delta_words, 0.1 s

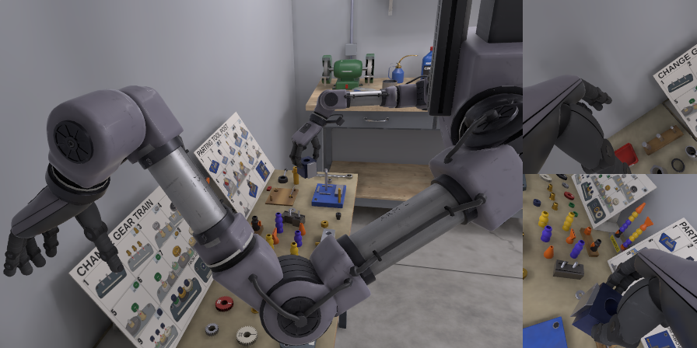R 112 593 1242, 0 100 1, -89 1 -46, 46, tips 15 16 125, 23 77 126, 5 77 126, -12 43 56, -28 40 51. L -277 322 422, 0 100 0, 96 0 -28, 96, tips 15 12 123, 26 -105 124, 5 -106 125, -16 -106 122, -40 -102 103. Base. Camera 759, -4 45 89, 100 8 0

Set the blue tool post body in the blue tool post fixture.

R right 26 up 9 away 15 ccw 14 close 15t502527494i499488498m500486496r500500500l500499501 L away 1 B500500500
